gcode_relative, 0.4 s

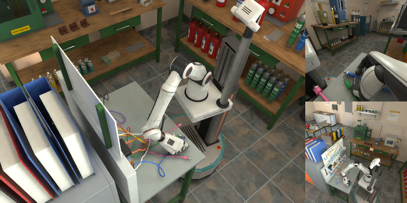R 317 268 -1, -48 -28 -83, -50 87 0, 2, tips 25 50 155, 25 84 157, 9 62 105, -14 57 94, -31 56 85. Base. Camera 831 953 1409, -26 -58 -77, -92 39 1

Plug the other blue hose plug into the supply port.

G91 G1 X0.0 Y0.0 Z0.0 A0.0 B0.0 C0.0 S0.0
M100 (thumb) 0.5 3.7 0.1
M100 (index) 1.4 -5.4 0.4
